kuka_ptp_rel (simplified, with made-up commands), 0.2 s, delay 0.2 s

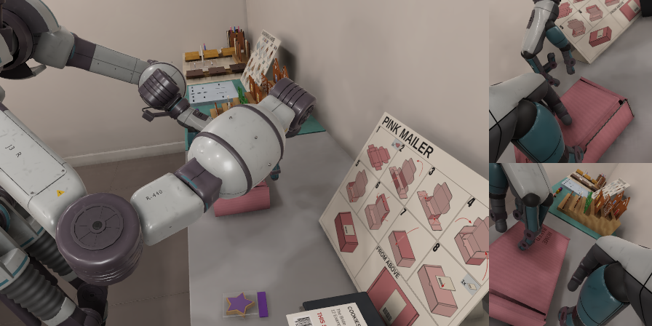R joints 66 40 -45 95 89 -77 -45, 686 -122 100, -3 6 -100, 9 99 6, 15, tips 21 33 153, 23 84 155, 9 54 92. L joints 73 35 -77 131 24 -86 68, 539 -43 92, 7 -3 -100, -94 34 -7, 22, tips 21 -30 153, 22 -90 154, 8 -54 85. Torso joints 513. Base. Camera 518 -1003 571, 10 89 -45, 99 -15 -9

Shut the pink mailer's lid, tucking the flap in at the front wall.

R: PTP_REL {A1 -5.02, A2 4.56, A3 4.13, A4 3.06, A5 2.02, A6 5.59, A7 0.68}
R: GRIP(11.4)
R: SET_thumb({thumb_x 0.0, thumb_y -3.2, thumb_z 0.0})
R: SET_index({index_x -0.4, index_y 1.4, index_z 0.1})
L: PTP_REL {A1 1.26, A2 -1.09, A3 0.18, A4 -2.79, A5 5.69, A6 -1.24, A7 -1.16}
L: GRIP(25.9)
L: SET_middle({middle_x 0.0, middle_y 1.0, middle_z -2.3})
